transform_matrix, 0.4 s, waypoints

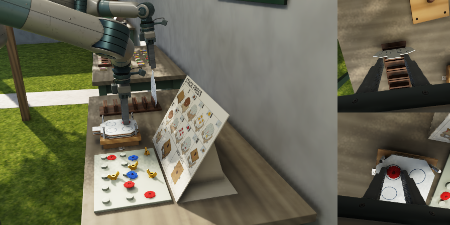R 520 97 72, 0 0 -100, 3 -100 0, 40. L 689 396 228, 8 0 -100, 0 -100 0, 52. Base. Camera 451 -1146 596, 19 91 -37, 98 -21 -2
right matrix: 1.000 0.027 0.000 0.520 0.027 -1.000 0.001 0.097 0.000 -0.001 -1.000 0.072; gripper: 0.040
left matrix: 0.996 -0.002 0.084 0.689 -0.002 -1.000 0.000 0.396 0.084 -0.001 -0.996 0.228; gripper: 0.052
base: 0.000 0.000 0.000

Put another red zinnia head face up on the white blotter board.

right matrix: 1.000 0.027 0.001 0.516 0.027 -1.000 0.002 0.086 0.001 -0.002 -1.000 0.104
